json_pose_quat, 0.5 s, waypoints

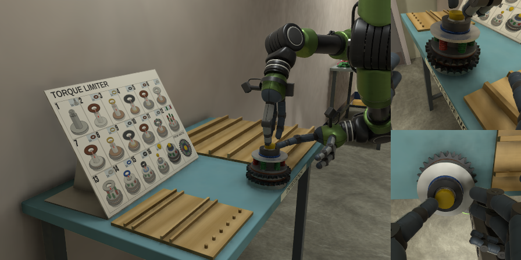R 300 205 123, 0 0 -100, 3 -100 0, 37, tips 0 -30 148, 12 24 147, -12 24 147. L 243 128 63, 53 81 -26, 84 -55 0, 126, tips 0 73 146, 12 -72 147, -12 -73 146. Base. Camera 45 1079 392, 46 -85 -28, -88 -47 0
{"right": {"position": [0.300, 0.205, 0.123], "rotation": [0.001, -1.000, -0.013, -0.002], "gripper": 0.037, "thumb": [0.000, -0.030, 0.148], "index": [0.012, 0.024, 0.147], "middle": [-0.012, 0.024, 0.147]}, "left": {"position": [0.243, 0.128, 0.063], "rotation": [0.290, -0.698, -0.376, -0.537], "gripper": 0.126, "thumb": [0.000, 0.073, 0.146], "index": [0.012, -0.072, 0.147], "middle": [-0.012, -0.073, 0.146]}, "base": [0.000, 0.000, 0.000]}

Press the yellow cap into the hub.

{"right": {"position": [0.299, 0.222, 0.114], "rotation": [0.002, -1.000, -0.016, 0.002], "gripper": 0.032, "thumb": [0.000, -0.026, 0.146]}, "left": {"position": [0.243, 0.129, 0.062], "rotation": [0.291, -0.701, -0.374, -0.533], "thumb": [0.000, 0.074, 0.146]}, "base": [0.001, 0.000, 0.000]}
